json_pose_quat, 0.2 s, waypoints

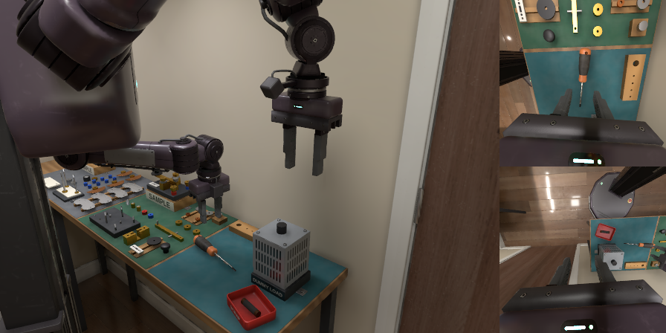R 400 -183 421, 0 0 -100, -51 86 0, 46. L 310 208 137, -1 3 -100, 93 37 0, 40. Base. Camera 116 -721 647, 30 88 -36, 94 -33 -1
{"right": {"position": [0.400, -0.183, 0.421], "rotation": [0.000, 0.267, -0.964, 0.000], "gripper": 0.046}, "left": {"position": [0.310, 0.208, 0.137], "rotation": [0.012, -0.563, -0.826, -0.010], "gripper": 0.040}, "base": [0.000, 0.000, 0.000]}

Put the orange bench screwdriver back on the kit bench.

{"right": {"position": [0.400, -0.184, 0.421], "rotation": [0.000, 0.260, -0.966, -0.002]}, "left": {"position": [0.311, 0.208, 0.179], "rotation": [0.022, -0.562, -0.827, -0.015]}}
